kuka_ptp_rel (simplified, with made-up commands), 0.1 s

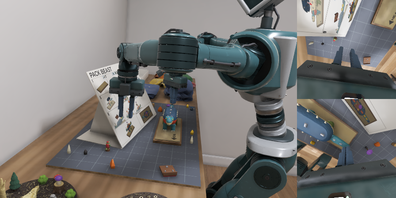R joints 93 25 -101 113 -92 80 20, 375 -51 111, 1 0 -100, 92 -40 1, 1. L joints 112 72 -116 115 -86 82 -28, 395 333 150, 1 -1 -100, -94 -35 0, 22. Torso joints 406. Base. Camera -64 1092 461, 43 -86 -28, -89 -46 7

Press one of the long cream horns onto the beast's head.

R: GRIP(5.4)
L: PTP_REL {A1 -0.82, A2 0.49, A3 0.33, A4 -4.48, A5 0.12, A6 0.00, A7 -4.88}
